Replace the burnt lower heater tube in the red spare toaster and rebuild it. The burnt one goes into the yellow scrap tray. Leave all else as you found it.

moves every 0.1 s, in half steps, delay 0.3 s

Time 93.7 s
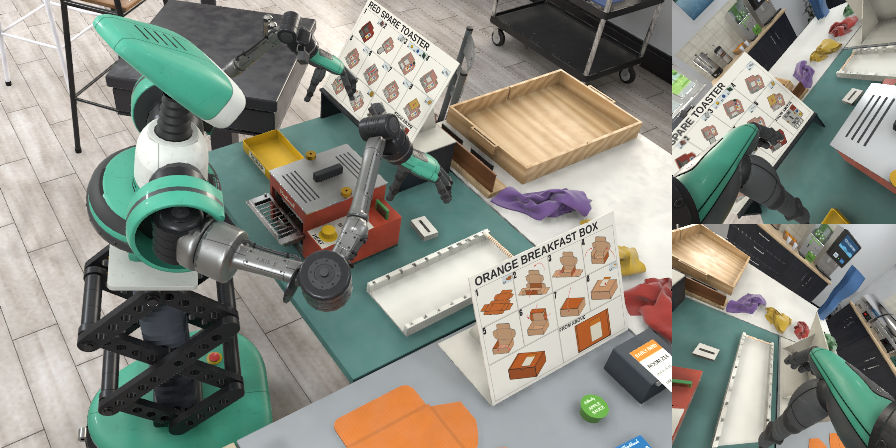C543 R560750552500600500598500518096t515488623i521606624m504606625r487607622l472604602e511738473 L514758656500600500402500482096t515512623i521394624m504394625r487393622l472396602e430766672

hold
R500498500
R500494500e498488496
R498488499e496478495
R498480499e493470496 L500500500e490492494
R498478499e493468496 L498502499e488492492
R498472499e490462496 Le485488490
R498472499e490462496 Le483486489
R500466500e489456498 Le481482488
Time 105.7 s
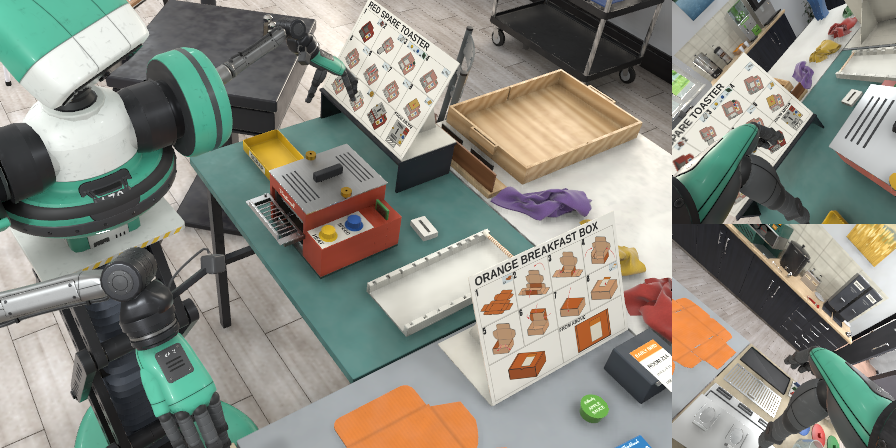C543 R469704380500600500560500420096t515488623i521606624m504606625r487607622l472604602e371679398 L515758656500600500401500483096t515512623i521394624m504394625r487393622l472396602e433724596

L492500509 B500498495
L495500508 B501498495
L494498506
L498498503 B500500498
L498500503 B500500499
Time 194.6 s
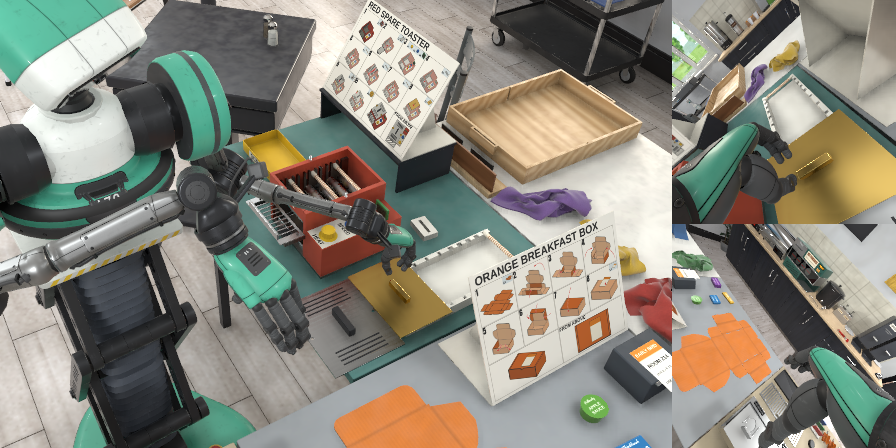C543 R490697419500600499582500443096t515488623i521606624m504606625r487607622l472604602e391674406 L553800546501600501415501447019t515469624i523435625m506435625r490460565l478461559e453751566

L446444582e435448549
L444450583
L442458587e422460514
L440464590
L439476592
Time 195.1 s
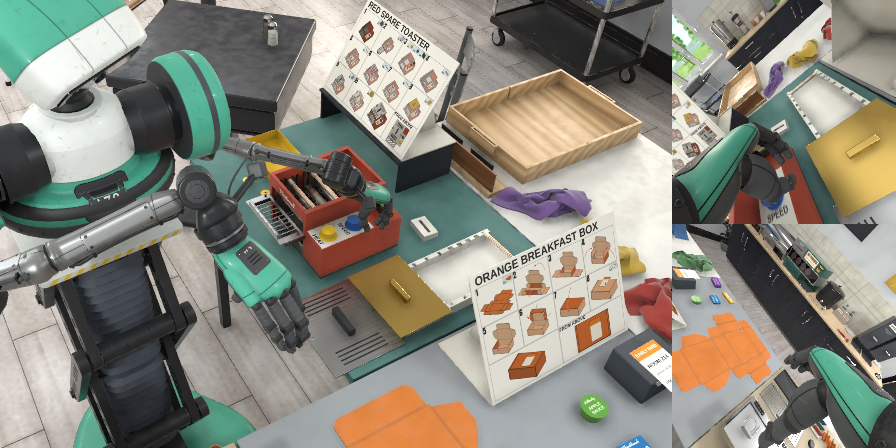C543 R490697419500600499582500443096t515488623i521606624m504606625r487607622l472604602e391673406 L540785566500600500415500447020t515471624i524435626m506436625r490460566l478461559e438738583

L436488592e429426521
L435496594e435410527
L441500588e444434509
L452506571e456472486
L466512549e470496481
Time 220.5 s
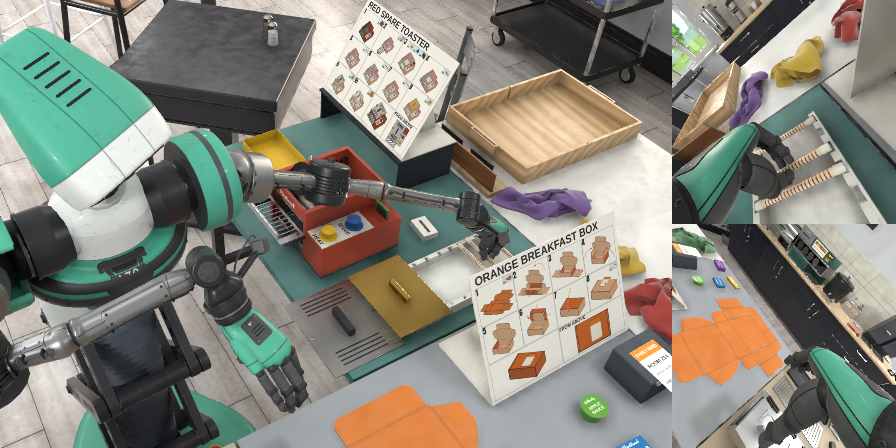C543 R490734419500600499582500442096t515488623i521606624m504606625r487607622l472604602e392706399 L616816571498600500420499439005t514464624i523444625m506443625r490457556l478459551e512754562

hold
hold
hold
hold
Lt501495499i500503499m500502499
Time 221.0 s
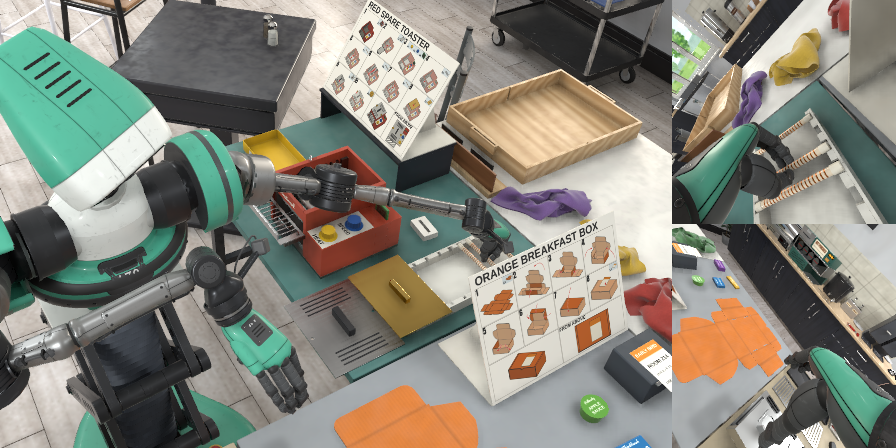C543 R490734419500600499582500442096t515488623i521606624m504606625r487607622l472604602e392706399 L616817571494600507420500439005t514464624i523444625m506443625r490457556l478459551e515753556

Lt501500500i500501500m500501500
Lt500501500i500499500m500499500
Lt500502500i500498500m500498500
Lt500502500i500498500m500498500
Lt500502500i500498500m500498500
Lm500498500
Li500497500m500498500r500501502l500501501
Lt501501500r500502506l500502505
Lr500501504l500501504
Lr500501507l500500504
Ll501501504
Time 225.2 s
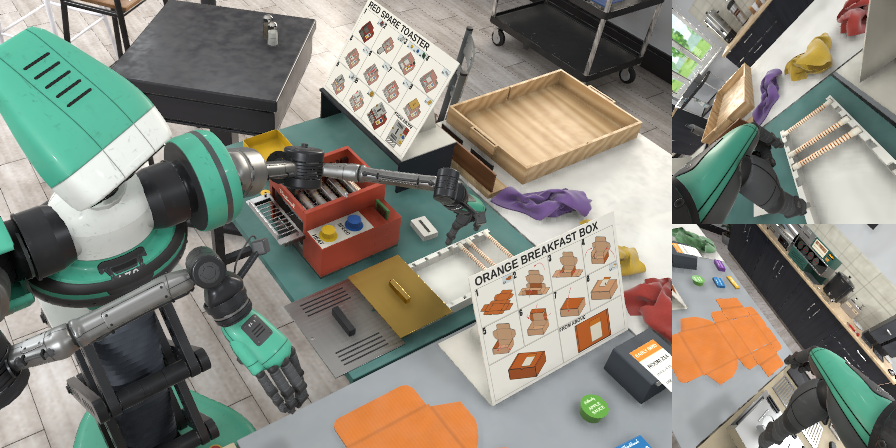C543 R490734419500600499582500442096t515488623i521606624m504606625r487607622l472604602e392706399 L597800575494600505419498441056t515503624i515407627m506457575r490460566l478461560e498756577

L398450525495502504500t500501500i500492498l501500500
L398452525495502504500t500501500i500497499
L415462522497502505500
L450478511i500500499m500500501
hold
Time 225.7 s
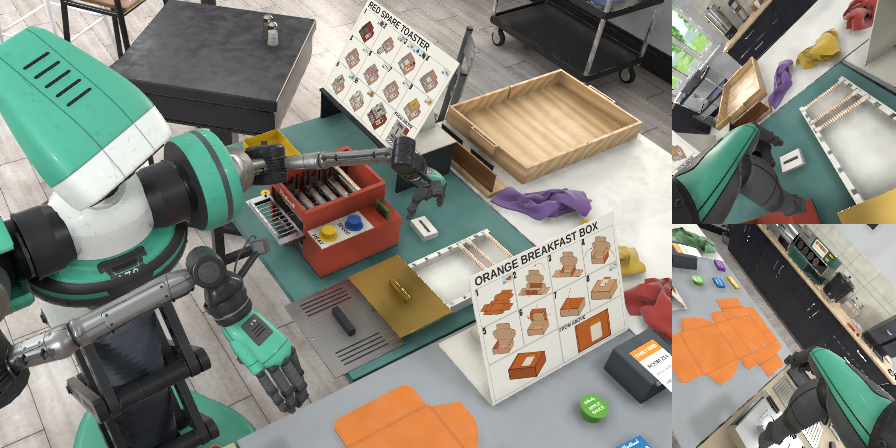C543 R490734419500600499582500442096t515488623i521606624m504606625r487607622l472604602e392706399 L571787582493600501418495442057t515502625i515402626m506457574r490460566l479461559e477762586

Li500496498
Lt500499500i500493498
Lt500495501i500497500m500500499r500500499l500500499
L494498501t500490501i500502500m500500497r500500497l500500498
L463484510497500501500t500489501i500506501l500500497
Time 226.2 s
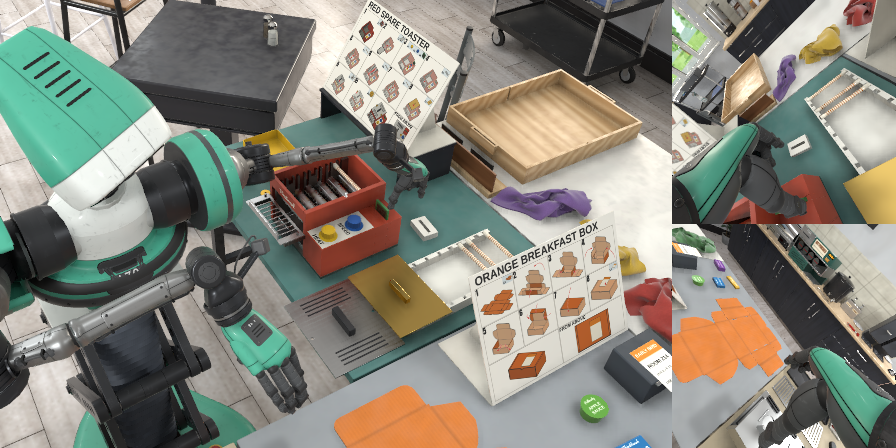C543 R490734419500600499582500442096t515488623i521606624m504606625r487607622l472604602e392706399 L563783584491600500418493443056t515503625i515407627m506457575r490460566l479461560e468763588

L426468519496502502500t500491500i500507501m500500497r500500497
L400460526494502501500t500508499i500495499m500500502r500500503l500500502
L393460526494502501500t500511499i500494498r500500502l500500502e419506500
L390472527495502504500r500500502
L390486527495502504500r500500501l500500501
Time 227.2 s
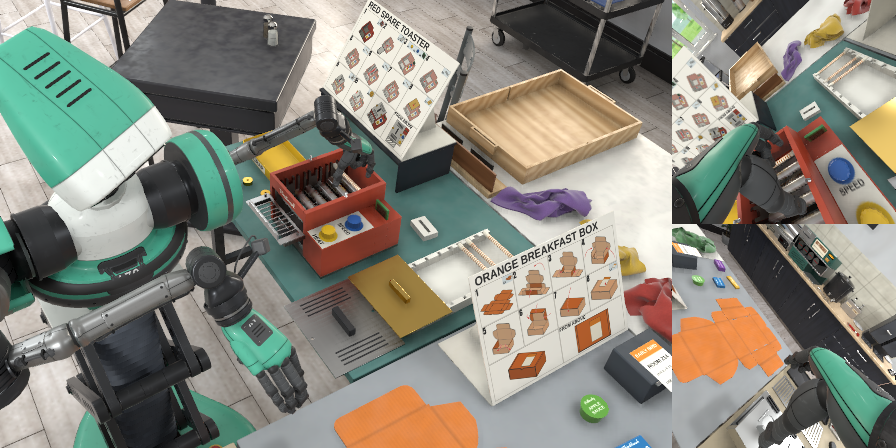C543 R490734419500600499582500442096t515488623i521606624m504606625r487607622l472604602e392706399 L526774594489599495417488445057t515502625i515404626m506457574r490460566l479461559e441768585

L449522513496502502500e484540451
L474530507e500540455
L486536503e509540456
L494546501e516546449
L498554499e522550443
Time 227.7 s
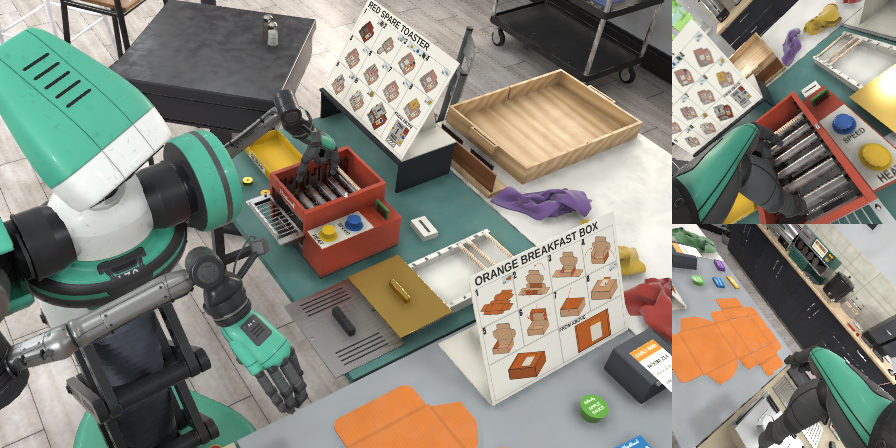C543 R490734419500600499582500442096t515488623i521606624m504606625r487607622l472604602e392707399 L506777598487599492416485447057t515502625i515404626m506457574r490460566l479461560e426774574

L501540498e517534459
Le507514481
hold
hold
hold
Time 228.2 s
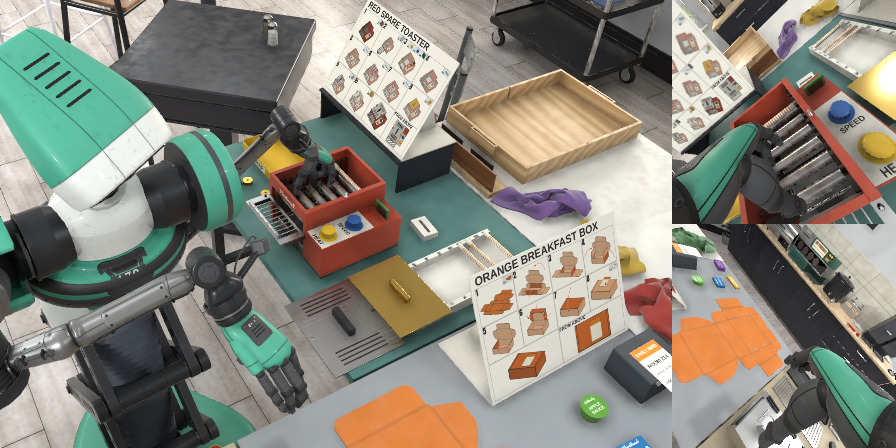C543 R490734419500600499582500442096t515488623i521606624m504606625r487607622l472604602e392706399 L505787599487599491416484448057t515502625i515404626m506457574r490460566l479461560e429784561

Le512508493
Le536524478
Le558536466
Le568538460
Le571532460
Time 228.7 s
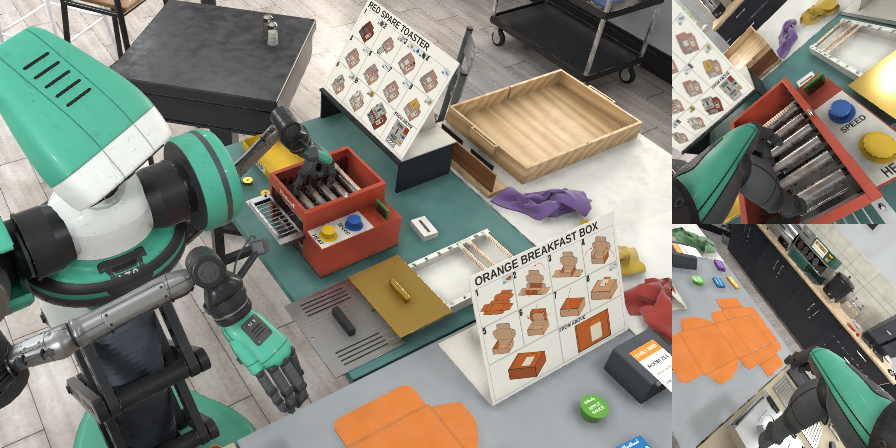C543 R490734419500600499582500442096t515488623i521606624m504606625r487607622l472604602e392706399 L505787599487599492416484448057t515502625i515404626m506457574r490460566l479461560e430785561

Le572526458
Le572520461
L500508500e560516458
L496534495e522514450
L492554495e501512439
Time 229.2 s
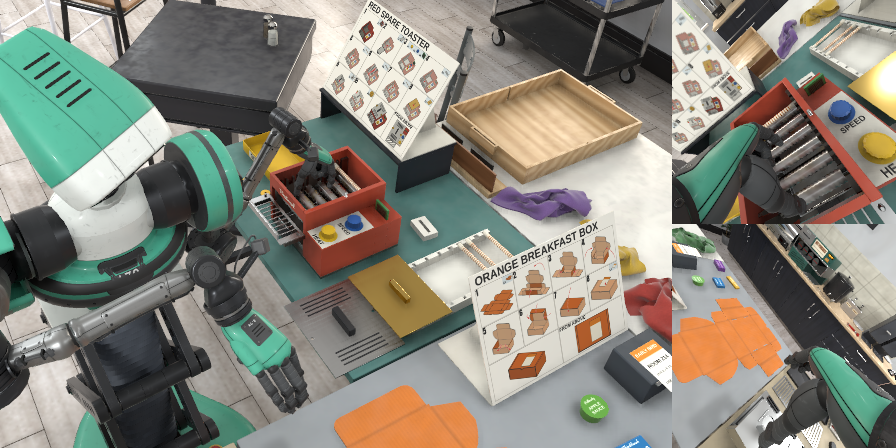C543 R490734419500600499582500442096t515488623i521606624m504606625r487607622l472604602e392706399 L505787599487599491416484447057t515502625i515404626m506457574r490460566l479461560e446793551

L492556495e504512438
L497542498e516508449
L501528498e518504464
L500518500e515502476
L500514500e513502480
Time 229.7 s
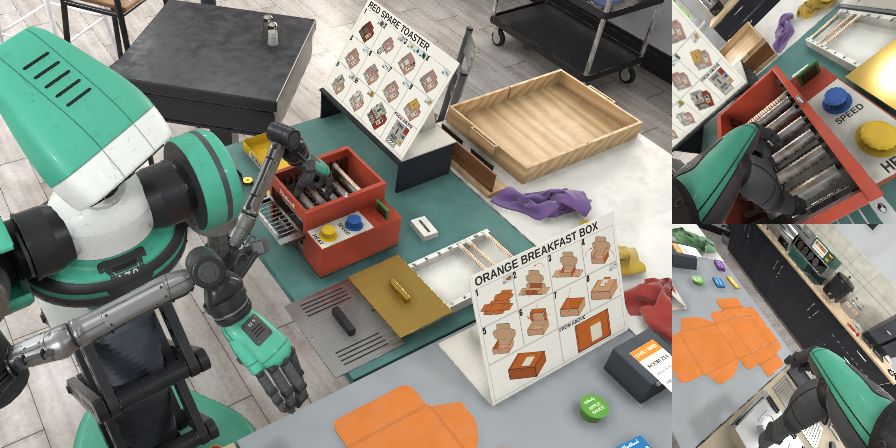C543 R490734419500600499582500442096t515488623i521606624m504606625r487607622l472604602e392706399 L504797598487599491417484447057t515502625i515404626m506457574r490460566l479461560e453797538

L500514500e514502483
L500514500500500500500e514500483
L500512500498500503500i499501500e514500490
L500504500494500510500e516498512
L502498501489500517500
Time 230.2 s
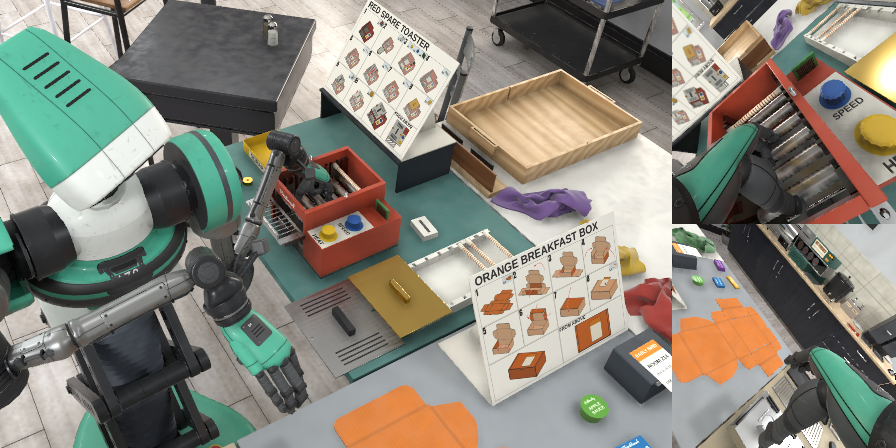C543 R490734419500600499582500442096t515488623i521606624m504606625r487607622l472604602e392706399 L504802598487599492416484447057t515502625i515403625m506457574r490460566l479461560e458797531

L502494504486500522500e502496556
L504494505486500522500e452490590
L504494505486500522500e398472627
L500496504485500524500i501502500e388452638
L500496504484500525500e414438628
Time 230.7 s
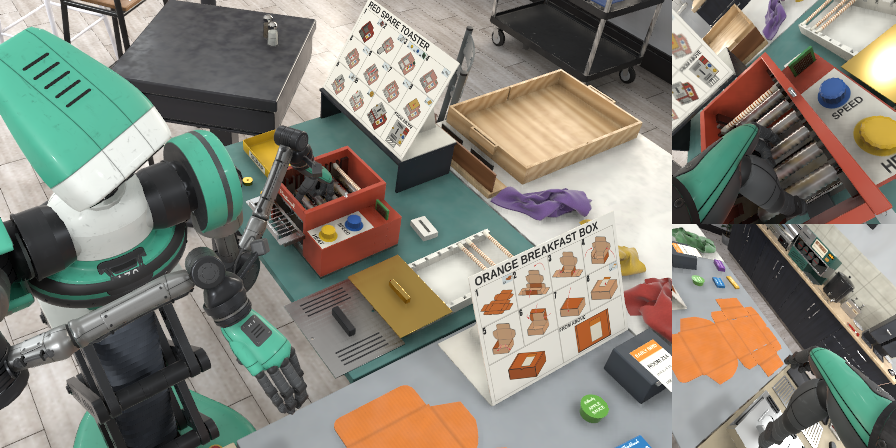C543 R490734419500600499582500442096t515488623i521606624m504606625r487607622l472604602e392706399 L504801598477596485418473449058t515503625i514402625m506457574r490460566l479461560e461797535

L501496506484498525500e445432612
L504492505485498524500i500502500e465430599
L502490504484498521500e479434584
L499492502489498514500e488452556
L497494501e491470530
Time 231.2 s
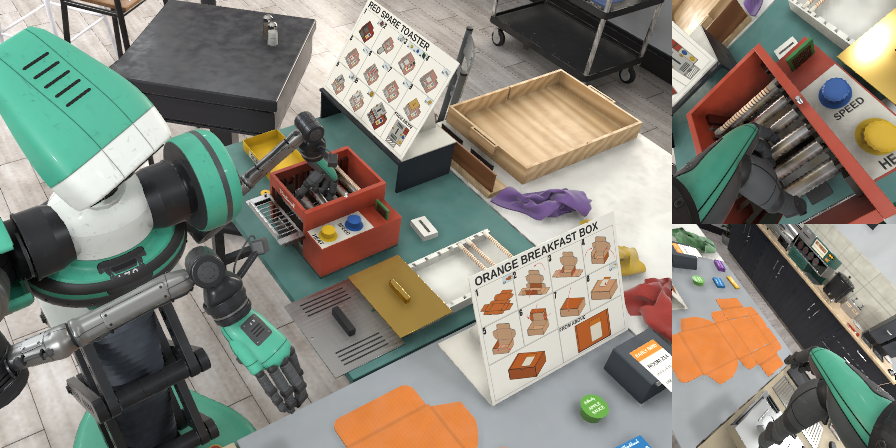C543 R490734419500600499582500442096t515488623i521606624m504606625r487607622l472604602e392706399 L504799598460588476425453453057t515503625i515404625m506457574r490460566l479461560e440786565

hold
hold
hold
Li500502501
L498498499
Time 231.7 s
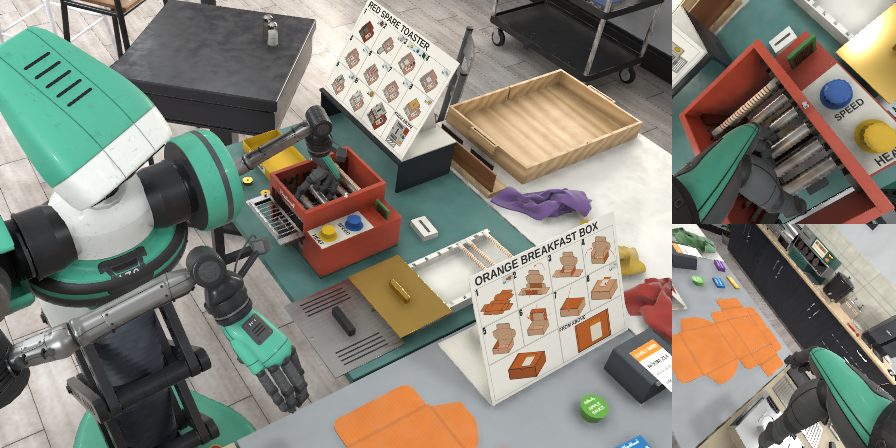C543 R490734419500600499582500442096t515488623i521606624m504606625r487607622l472604602e392706399 L504797598453583470430444456058t515503625i515403625m506456574r490460566l479461560e436775577

Lt500496500i500503501
L500500500502500497500i500502501e491492504
L500502500503500495500t500496500e484488506
L502502501503500495500t500496500i500501500e481486507
L502502501503500495500t500496500i500499500e485488505
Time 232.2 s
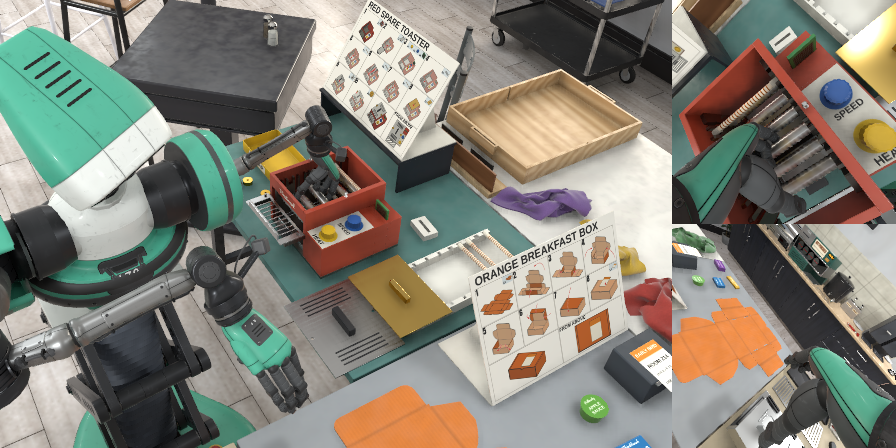C543 R490734419500600499582500442096t515488623i521606624m504606625r487607622l472604602e392706399 L504797598453583470430444456056t515500625i515402625m506456574r490460566l479461560e436775577

L503500502503500495500i500499500e483488504
L503502502504500493500t500496500e483490504
L503502502503500495500e482488505
L503502502503500495500t500497500e486492503
L505502503503500495500t500497500
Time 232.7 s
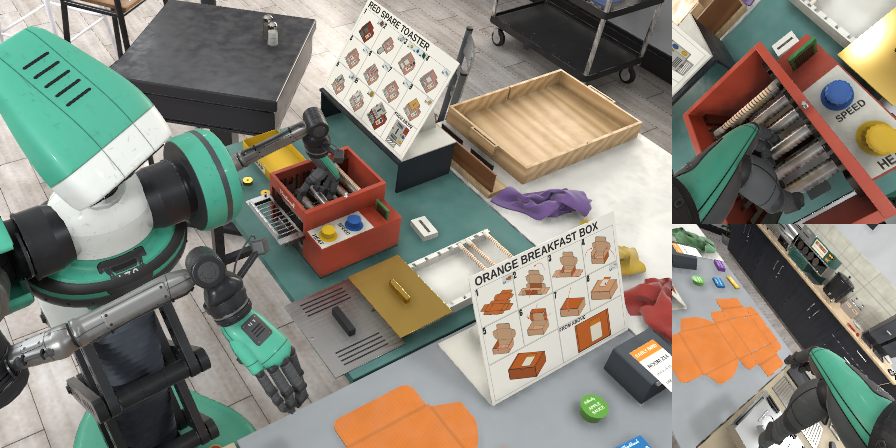C543 R490734419500600499582500442096t515488623i521606624m504606625r487607622l472604602e392706399 L505798599457586473427449454050t515495625i515404626m506456574r490460566l479461560e432772578

L505504503503500495500t500497500
L505504503503500495500t500497500
L507504504503498495500t500497500
L507504504503498495500t500497500
L507504504503500495500t500497500
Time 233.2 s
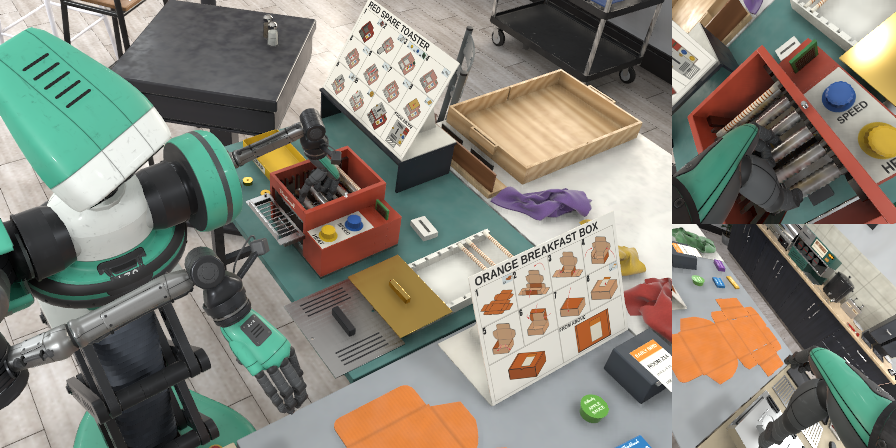C543 R489734419500600499582500442096t515488623i521606624m504606625r487607622l472604602e392706399 L506798599461589476425454453043t515490625i515408627m506456574r490460566l479461560e429771578

L507504504503500495500
L507504504502500497500t500498500
Lt500498500
Lt500498500
Lt500500499i500493499
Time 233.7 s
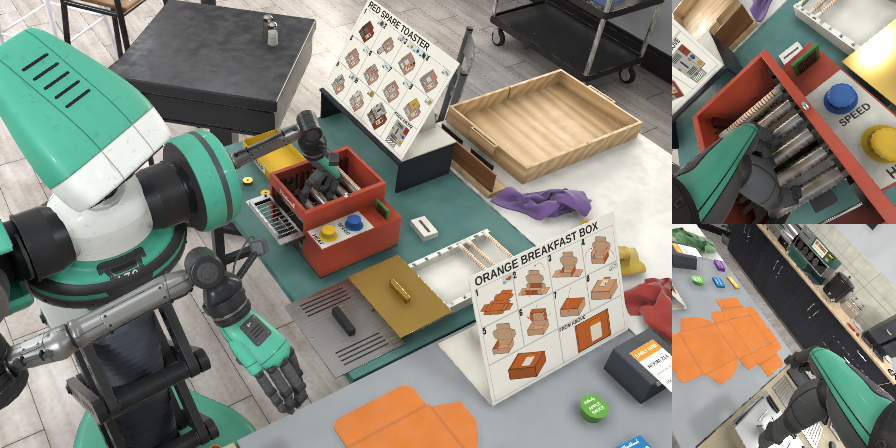C543 R489734419500600499582500442096t515488623i521606624m504606625r487607622l472604602e392706399 L506798600465591478423459451038t515487625i515411627m506456574r490460566l479461560e428772577

Lt500495499i500499499m500500498r500500499l500500499
L505504503t500489498i500505500m500500497r500500497l501500497
L503504502t500491499i500503500m500500497
L497502498t501491499i501504500m500500497r500500497l501499497
L492500495t501494499i501504500m500500497r500500497l501500497
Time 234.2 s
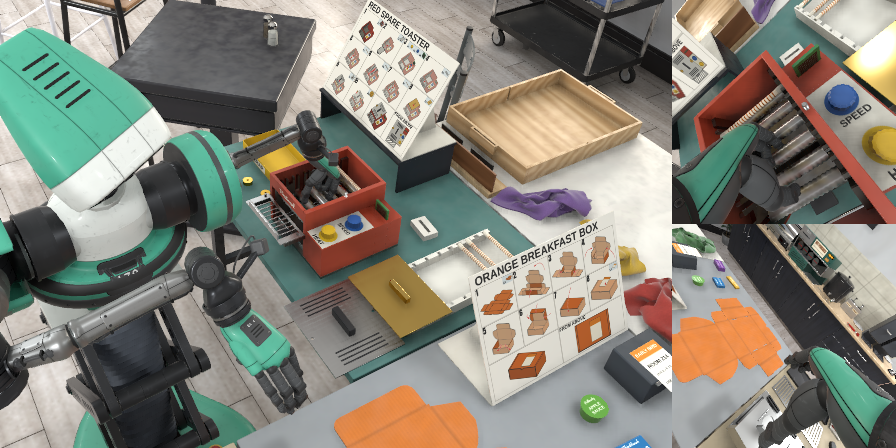C543 R489734419500600499582500442096t515488623i521606624m504606625r487607622l472604602e392706399 L507799600466592479423460451033t515483624i515414627m506456573r490460565l479461559e428772577

Lt501491499i501509499m500500497r500500497l500500498
Lt500492498i500511498m500500497r500500497l500500498
Lt499520502i499500498m500500506r500501503l500501503
Li499495498m500500506r500500504
Li499493498m500500506
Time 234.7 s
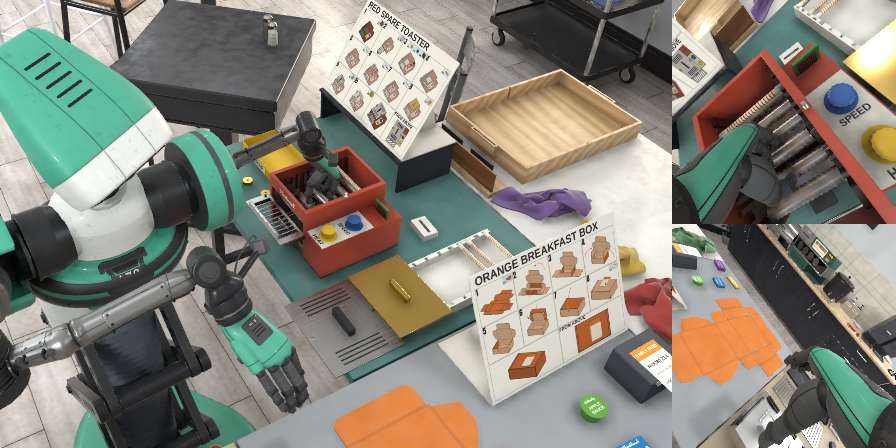C543 R490734419500600499582500442096t515488623i521606624m504606625r487607622l472604602e392706399 L506799600465591479423459451016t516469622i516418627m506456568r491460560l479461555e427772576

Lr500500502l500500502
Lt500502500i499498500r499500502
Lt500496500i500500501r499499502l500499502
L501498503t500490500i500502501
L504496505t500488500i500501501
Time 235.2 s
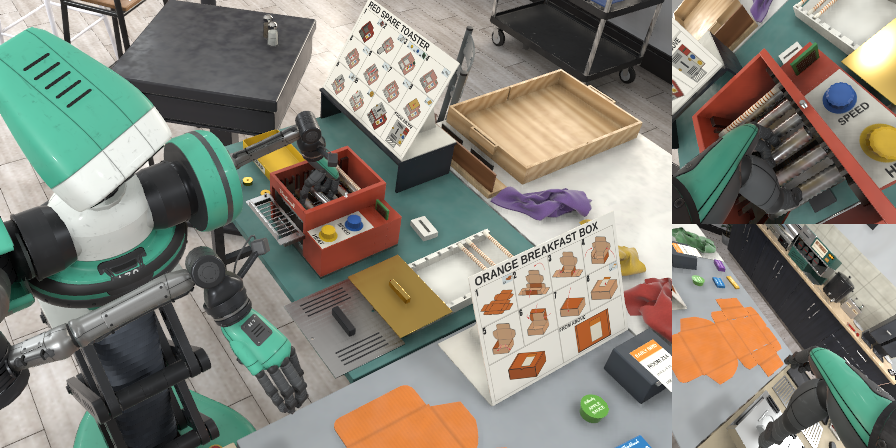C543 R490734419500600499582500442096t515488623i521606624m504606625r487607622l472604602e392706399 L506799599465591478423459451039t515490624i515416624m506457575r491461564l479462558e427772576

L507496504t500490500
L508496505t500491500
L508496505499500502500t500492500
L510496506t500491500
L510498506498500503500t500501500i500503500m500500499
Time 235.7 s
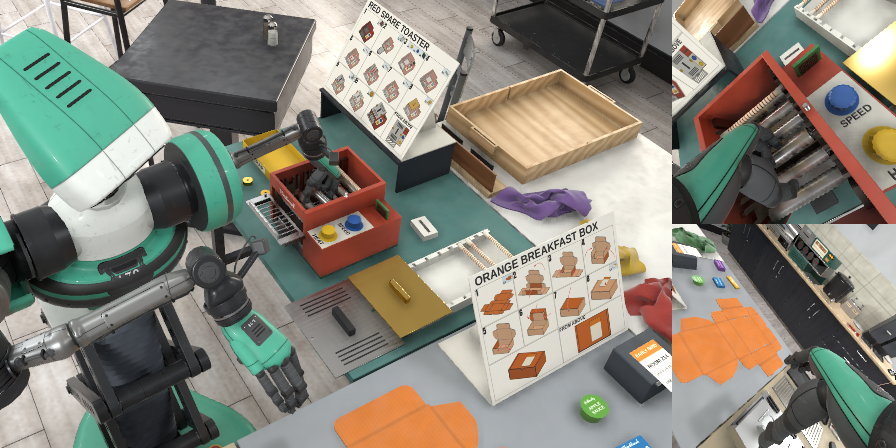C543 R490734419500600499582500442096t515488623i521606624m504606625r487607622l472604602e392706399 L507798600465591478423459451026t515478624i515417626m506457575r490460566l479461560e428772577

L510498506498500503500t501498498i501508499m500500498r500500498l500500498
L510500506497500505500t501493497i501513498m500500497r500500497
L508498505t501489496i501514498m500500497r500500497l501500497
L508498505497500505500t501488497i502515497m500500497r500500497l501499497
L507498504497500505500t500490498i501513498m500500497r500500497
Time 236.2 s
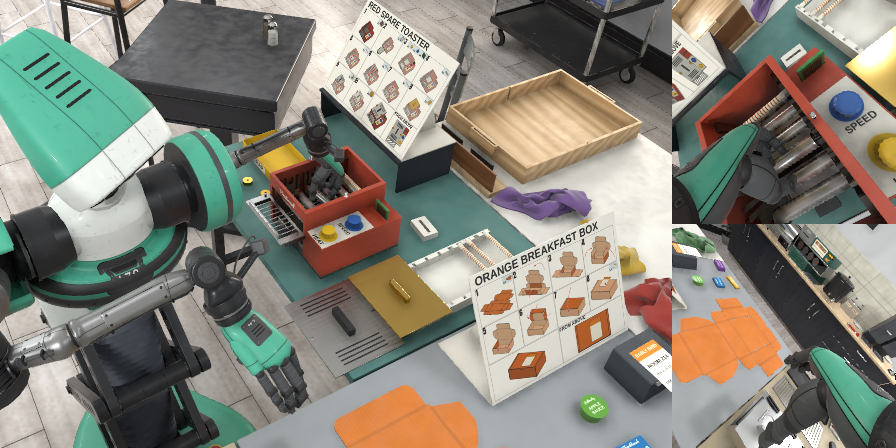C543 R490734419500600499582500442096t515488623i521606624m504606625r487607622l472604602e392706399 L509797601463590477424457452016t516471623i515423625m506457573r490460565l479461559e431771579

L505500503496500507500t500491498m500500497r500500497l500500498
L505500503497500505500t501490498i501511498m500500497r500500497l500500498
L505500503498500503500t501488497i501512497m500500497l500500498
L503500502499500502500i501513497m500500497r500499497l500499498
Lt500497500i501505499m500500497l500499498
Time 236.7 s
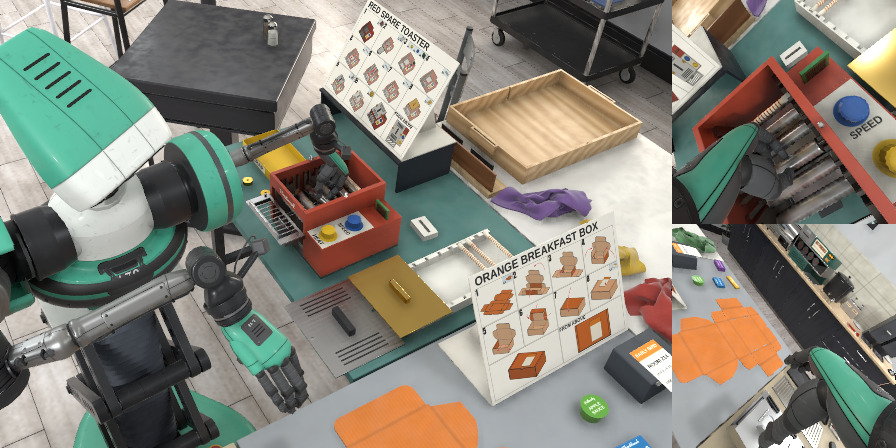C543 R490734419500600499582500442096t515488623i521606624m504606625r487607622l472604602e392706399 L511797603459587474426452453003t516462622i515431625m506457568r490460561l479460555e435770582

Lt500499500i501504499m500499498
L498498499t499514504i499494503m500500510r500501508l501502507
Li498496503m500500510
Li499498502
Lt500501501i500501500
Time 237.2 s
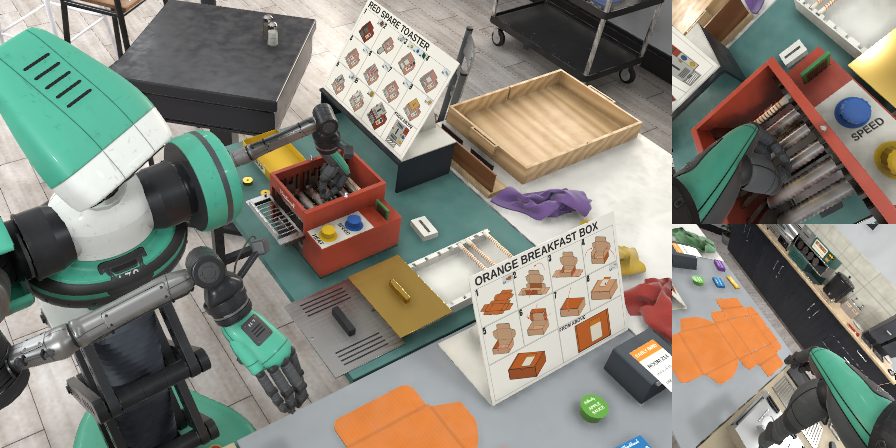C543 R490734419500600499582500442096t515488623i521606624m504606625r487607622l472604602e392706399 L512797603458587474426450454000t517454621i517441623m506456564r490459558l478459552e437769583

Lt499501501i500503500
Li500502500
Lt500501500
hold
hold
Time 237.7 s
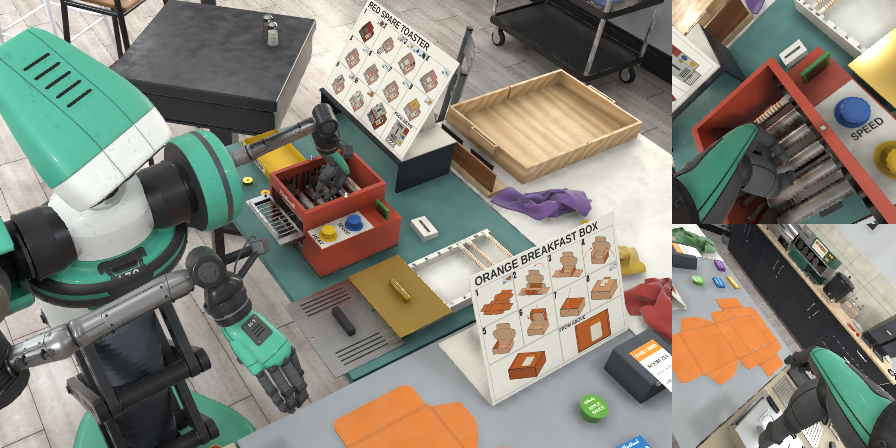C543 R490734419500600499582500442096t515488623i521606624m504606625r487607622l472604602e392706399 L511797603458587474426451454004t515466625i516438626m506456574r490460566l479461559e436769583

Li500502500
hold
Li500502499
Lt500502500i500501499
L500496500t500507500i500494499
L501490498t500512500i499485499
L501486498t500516500i499481500
L500484500501500498500t500518500i500482501
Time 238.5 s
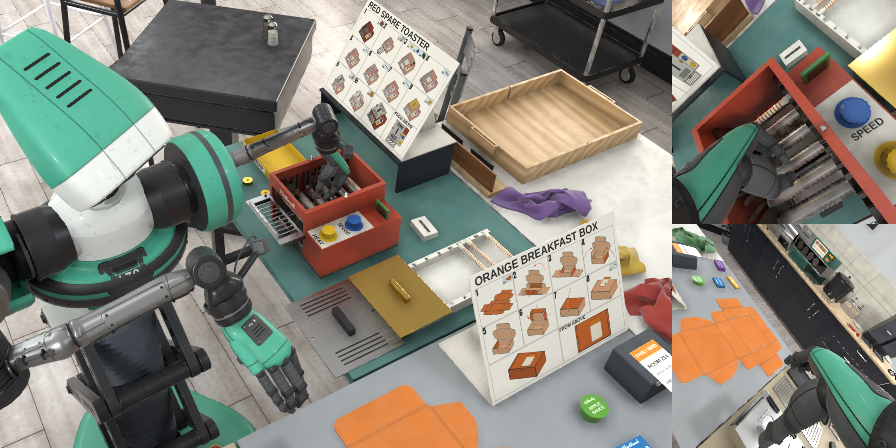C543 R490734419500600499582500442096t515488623i521606624m504606625r487607622l472604602e392706399 L511797603458587474426451454004t515467624i516440625m506456574r490460566l479461559e436769583

L498488499503500495500t500518500i500483501
L495494497504500493500t500518500i500479500
L493498496505500492500t500514500i500478499
L493500496505500492500i500477497
L497504498505500492500i500477495
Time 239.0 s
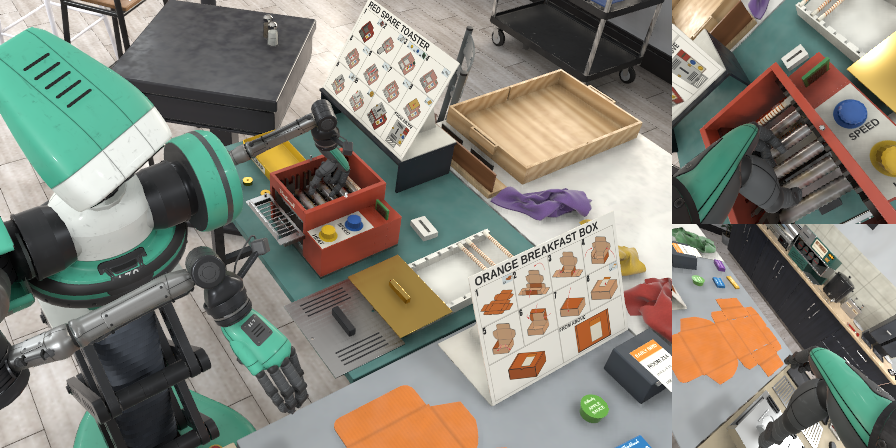C543 R490734419500600499582500442096t515488623i521606624m504606625r487607622l472604602e392706399 L511794602460588475426453453040t515492625i515418626m506456574r490460566l479461559e436769583

L497506498504500493500i500477494
L497508498503500492500i500478494
L493508496502500494500i501487496
L493500496504500493500i500506502
L492498495504500493500i500512504
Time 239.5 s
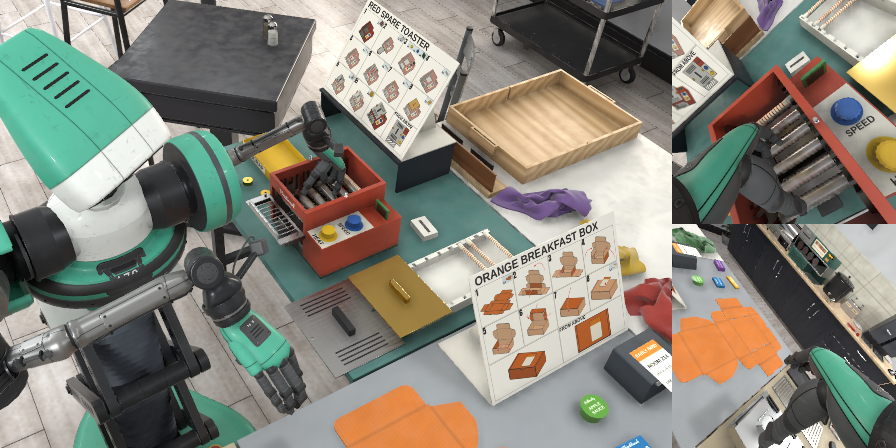C543 R489734419500600499582500442096t515488623i521606624m504606625r487607622l472604602e392706399 L509793601466592479422461451063t515503625i515395624m506456574r490460566l479461559e431770580

L492498495505500492500i499512503
L492500495505500492500i500509502e488518474
L492502495504500493500i500507501e493524470
L492502495504500493500e496524469
L492502495504500493500e494522472
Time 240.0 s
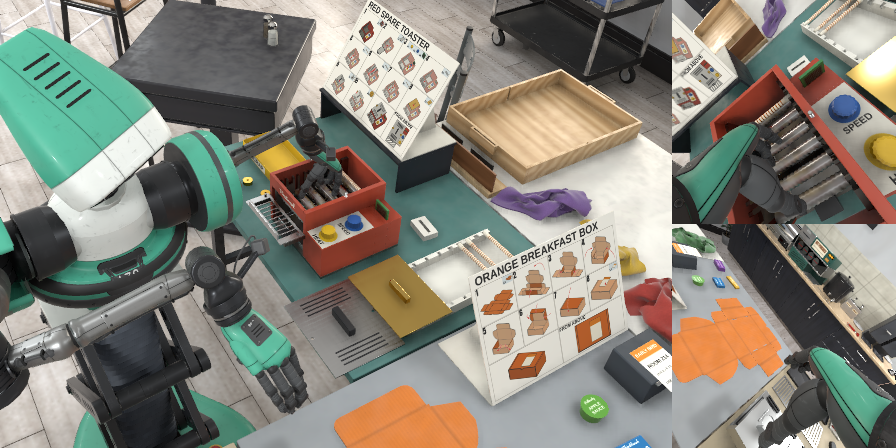C543 R490734419500600499582500442096t515488623i521606624m504606625r487607622l472604602e392706399 L508794600473595483420468450060t515503625i515401625m506456574r490460566l479461559e427772576

L493502496504500493500i500499500e495522471
L493502496504500493500i500498500e498522470
L493500496505500492500e494520468
L492502495505500492500i500499500e493520467
L492502495504500493500e495518466
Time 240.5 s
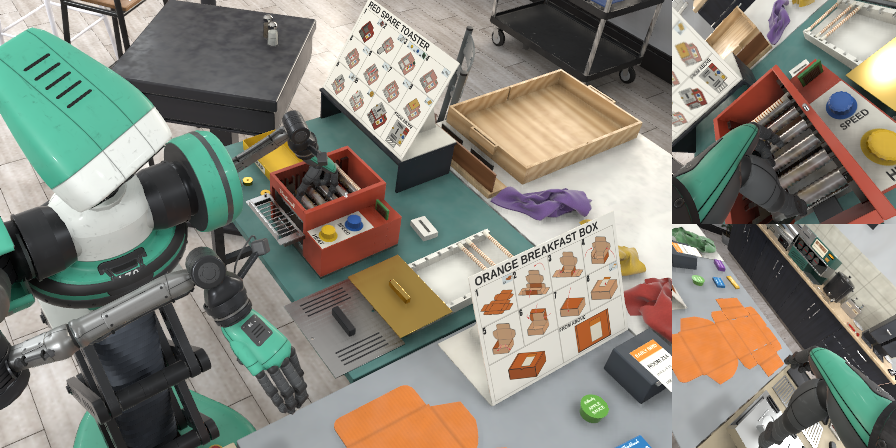C543 R490734419500600499582500442096t515488623i521606624m504606625r487607622l472604602e392707399 L506794599479597487418475448058t515503625i515405626m506456574r490460566l479461559e425778569

L492502495504500493500e497516467
L493502496504500493500e497516467
L493502496e493506481
L497502498501500498500e489496495
L498512499e488494497
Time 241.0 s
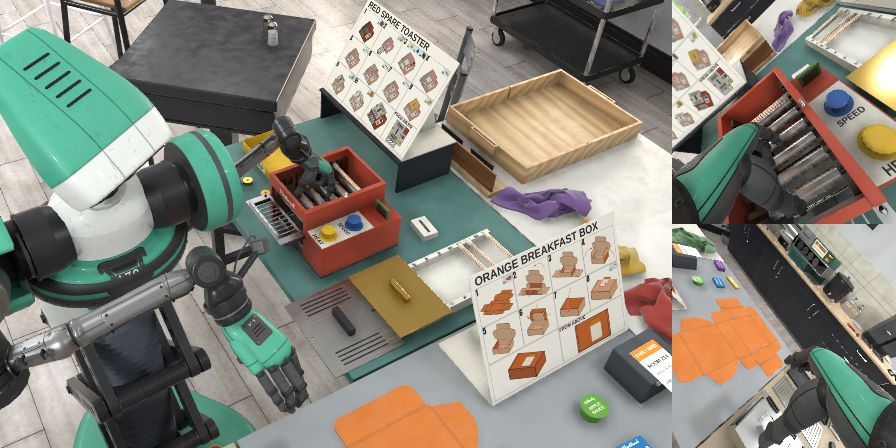C543 R490734419500600499582500442096t515488623i521606624m504606625r487607622l472604602e392706399 L505795598486599491417483448058t515503625i515404626m506456574r490460566l479461559e424782560

L498526499
L498526499
L500520500
L500514500
L500514500
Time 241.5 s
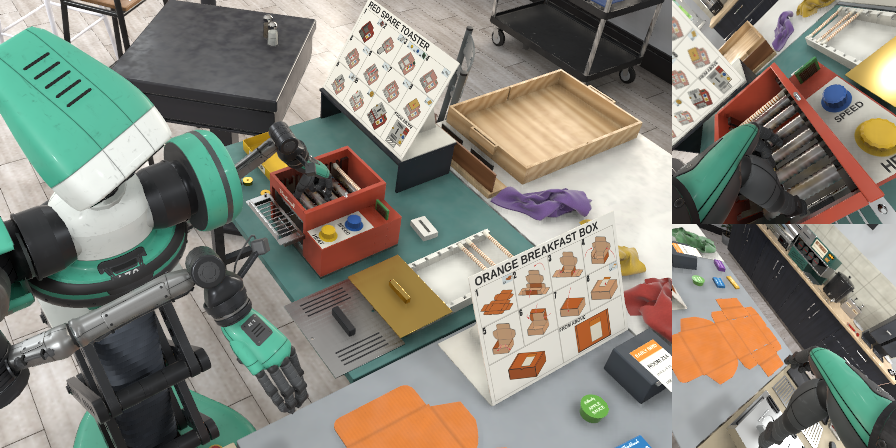C543 R490734419500600499582500442096t515488623i521606624m504606625r487607622l472604602e392706399 L504798598487599492416484447059t515503625i515403625m506456574r490460566l479461559e422783557

L500516500i500501500
L500514500499500502500
L500506500495500508500e516506508
L500498500490500515500t500499500i500501500e523498531
L502494501487500520500
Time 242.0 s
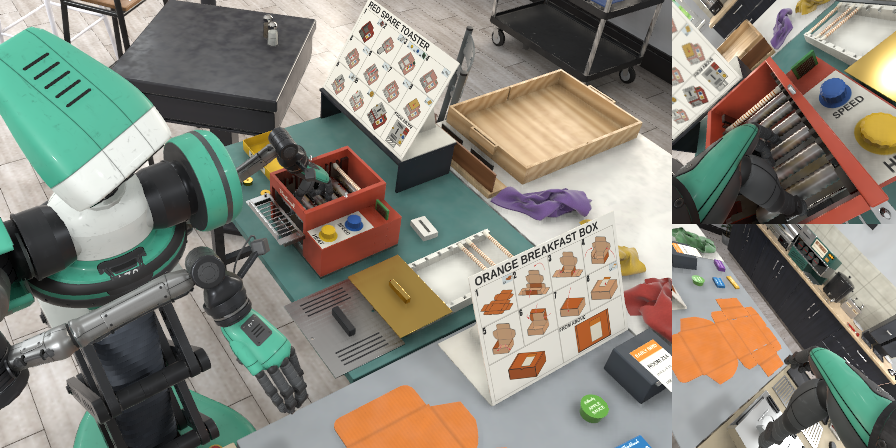C543 R490734419500600499582500442096t515488623i521606624m504606625r487607622l472604602e392706399 L504802598487599492416485447059t515503625i515403625m506456574r490460566l479461559e421784555

L503494502486500522500i501503500
L505494503485500524500
L505494503485500524500i501505501
L507494504485500524500i501506501e529476554
L507494504485500524500i501507501e521464561
